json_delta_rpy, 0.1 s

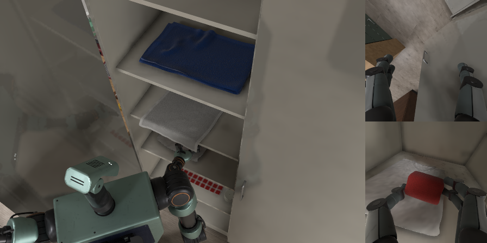R 489 -402 98, 74 -61 -29, -57 -79 23, 68, tips 0 -45 145, 12 43 146, -12 36 146. L 314 327 441, 0 0 -100, 0 -100 0, 126, tips 0 75 145, 12 -74 147, -12 -74 147. Camera -436 -177 1691, 55 -11 -83, -29 -96 -6

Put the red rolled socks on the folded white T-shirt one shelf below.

{"right": {"position": {"x": 19.1, "y": 1.2, "z": -9.1}, "rotation": {"roll": 0.9, "pitch": -0.1, "yaw": 2.3}, "grip": 0.42}}
